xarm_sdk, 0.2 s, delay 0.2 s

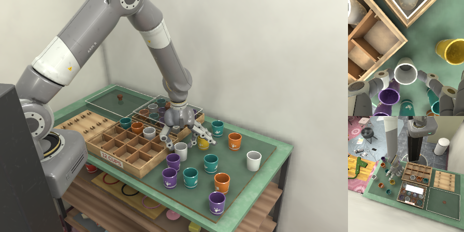R 460 -308 78, 1 -1 -100, 34 -94 1, 48, tips 0 -37 176, 30 123 158, 0 33 178, -30 126 155. Base. Camera -530 -535 835, 83 21 -52, 22 -98 -5
arm.set_servo_cartesian([459.7, -307.6, 78.2, 179.4, -0.1, 19.6])
arm.set_gripper_position(266)
arm.move_thumb(0.0, -37.4, 176.0)
arm.move_index(30.3, 123.1, 158.5)
arm.move_middle(0.0, 33.5, 178.1)
arm.move_ring(-30.3, 126.2, 155.4)
base.move(0.0, 0.0, 0.0)

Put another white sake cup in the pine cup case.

arm.set_servo_cartesian([460.4, -306.5, 93.1, 179.4, -0.2, 19.6])
arm.set_gripper_position(182)
arm.move_thumb(0.0, -30.6, 174.9)
arm.move_index(30.3, 126.2, 155.3)
arm.move_middle(0.0, 21.9, 175.3)
arm.move_ring(-30.3, 125.8, 155.8)
